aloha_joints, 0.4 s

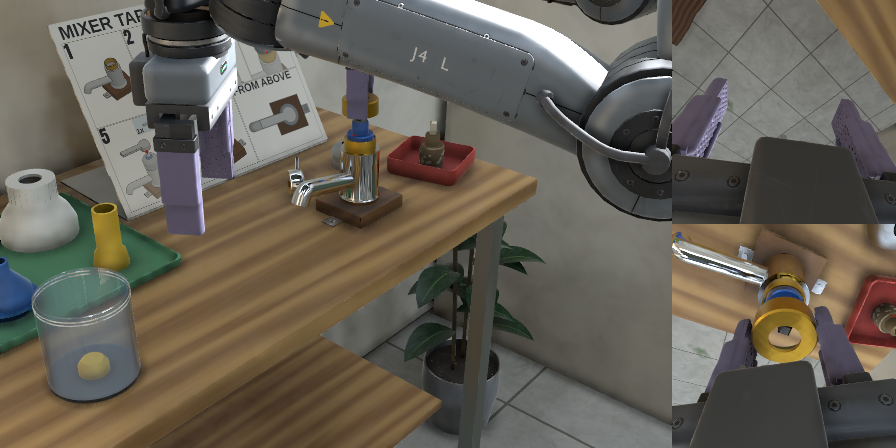R joints -5 -5 37 99 -33 -92 -2, 342 -411 1020, 0 0 -100, -4 -100 0, 52. L joints 4 -2 -18 105 -3 -109 20, 427 114 1134, 0 0 -100, 0 -100 0, 94. Torso joints 745. Base. Camera 238 740 1453, 11 -87 -48, -99 -12 0
[0.069, -0.039, -0.308, 1.832, -0.048, -1.910, 0.356, 1.00, -0.079, -0.090, 0.645, 1.723, -0.578, -1.614, -0.038, 0.56, 0.745, 0.000, 0.000, 0.000]

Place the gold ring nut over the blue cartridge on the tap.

[0.069, -0.039, -0.308, 1.832, -0.048, -1.910, 0.356, 1.00, -0.099, 0.027, 0.579, 1.568, -0.805, -1.462, -0.339, 0.41, 0.745, 0.000, 0.000, 0.000]
